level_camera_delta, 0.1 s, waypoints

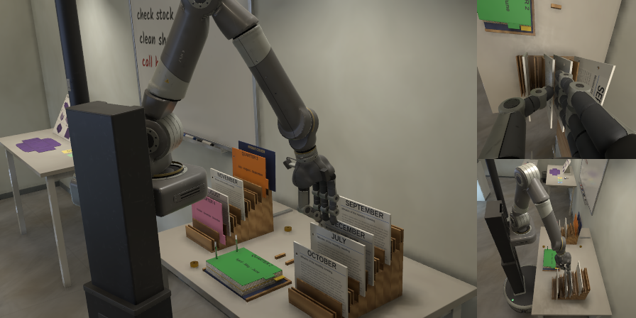R 195 599 1454, 23 96 15, 80 -27 54, 1, tips 0 -17 175, 30 5 188, 0 7 188, -30 7 188. Base. Camera 861, -2 28 96, 100 6 0

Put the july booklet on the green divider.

R500500500500500501505t500495501i500500500m500500500r500500500 B500500500
